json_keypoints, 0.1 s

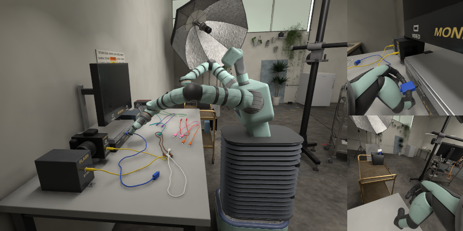R 441 -410 143, 28 -41 -87, -82 -57 0, 16, tips 14 20 91, 14 59 92, 6 37 62. L 751 271 54, 64 -2 -76, 1 -100 3, 8, tips 15 -24 91, 15 -53 92, 5 -38 53. Base. Camera 399 1184 423, 11 -96 -27, -99 -11 -2
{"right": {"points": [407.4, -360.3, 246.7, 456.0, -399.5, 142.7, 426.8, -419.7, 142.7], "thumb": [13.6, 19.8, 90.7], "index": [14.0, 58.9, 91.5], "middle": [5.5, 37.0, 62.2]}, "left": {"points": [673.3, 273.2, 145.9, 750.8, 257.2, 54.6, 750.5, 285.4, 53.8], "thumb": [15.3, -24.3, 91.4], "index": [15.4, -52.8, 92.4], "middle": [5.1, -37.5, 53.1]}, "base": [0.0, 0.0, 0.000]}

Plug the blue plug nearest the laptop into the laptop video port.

{"right": {"points": [407.7, -360.3, 246.6, 456.3, -399.5, 142.5, 426.7, -420.0, 142.7], "thumb": [13.6, 19.7, 90.7], "index": [13.9, 58.7, 91.4], "middle": [5.6, 37.0, 62.3]}, "left": {"points": [679.9, 273.1, 147.6, 755.8, 260.9, 54.9, 755.6, 280.9, 54.3], "thumb": [17.4, -48.0, 76.3], "index": [19.7, -29.6, 75.2], "middle": [5.1, -37.1, 53.3]}, "base": [-0.1, -0.1, 0.000]}
